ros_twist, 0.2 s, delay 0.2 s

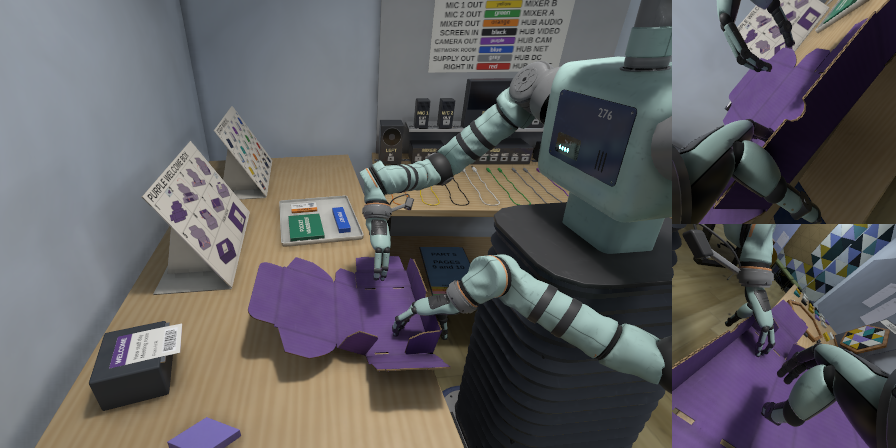R 445 -47 94, 4 4 -100, 16 99 5, 36, tips 13 15 104, 18 64 105, 3 64 105. L 377 66 7, 12 -2 -99, -98 18 -12, 81, tips 13 11 103, 18 -87 105, 3 -92 105. Base. Camera 601 626 590, -7 -87 -48, -100 10 -2

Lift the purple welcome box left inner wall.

right_twist: {linear: {x: -0.141, y: -0.100, z: 0.027}, angular: {x: 0.67, y: -0.38, z: -0.94}}
right_gripper: {position: 0.037}
right_thumb: {thumb_x: 0.000, thumb_y: 0.000, thumb_z: 0.000}
right_index: {index_x: 0.000, index_y: 0.000, index_z: 0.000}
right_middle: {middle_x: 0.000, middle_y: 0.000, middle_z: 0.000}
left_twist: {linear: {x: -0.002, y: -0.002, z: 0.000}, angular: {x: 0.01, y: -0.01, z: 0.01}}
left_gripper: {position: 0.081}
left_thumb: {thumb_x: 0.000, thumb_y: 0.000, thumb_z: 0.000}
left_index: {index_x: 0.004, index_y: -0.006, index_z: -0.002}
left_middle: {middle_x: -0.001, middle_y: 0.005, middle_z: 0.001}
cmd_vel: {linear: {x: 0.000, y: 0.000}, angular: {z: 0.00}}
